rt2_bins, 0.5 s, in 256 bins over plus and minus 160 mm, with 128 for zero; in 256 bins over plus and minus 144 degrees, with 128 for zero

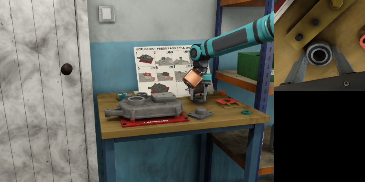R 710 -82 24, 0 1 -100, -80 -60 0, 51. Camera -39 819 360, 79 -56 -25, -58 -81 -2

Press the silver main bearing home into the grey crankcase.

0 131 180 188 128 128 128 160
